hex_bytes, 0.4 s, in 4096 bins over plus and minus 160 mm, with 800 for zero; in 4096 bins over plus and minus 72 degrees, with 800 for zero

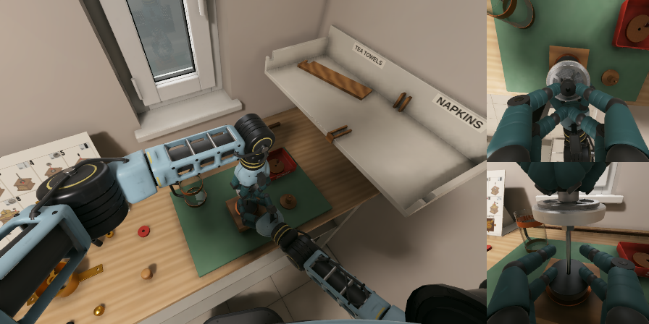R 14 661 337, -62 21 76, 78 0 63, 31, tips 19 -23 131, 19 24 131, -19 24 131, -19 -23 131. L 22 564 326, 0 100 0, 85 0 52, 14, tips 19 15 130, 19 -15 130, -19 -5 128, -19 6 127. Base. Camera 761, 0 80 60, 100 0 0

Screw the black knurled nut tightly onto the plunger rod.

800800800800800800B8E8008008008008008008007F88008007F17F78117B58018077F5A35FFF800800800800800800800800800800800800800800800
